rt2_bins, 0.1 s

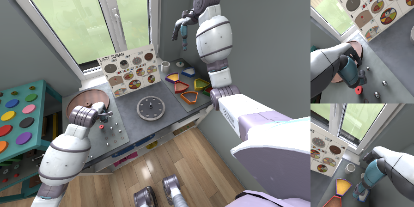R 808 -437 324, -1 0 -100, 100 0 -1, 119, tips 21 -14 152, 30 130 154, 6 130 155. L 616 168 43, 0 1 -100, -100 0 0, 10, tips 24 -36 133, 26 -80 136, 9 -54 93. Base. Head -22 56. Camera 202 -26 673, 51 -20 -83, -37 -93 0

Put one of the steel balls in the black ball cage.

0 128 128 128 128 128 128 0 128 128 128 128 128 128 128 128 128 129 125 121 128 128 128 232 128 128 128 128 128 128 128 128 128 128 128 128 128 128
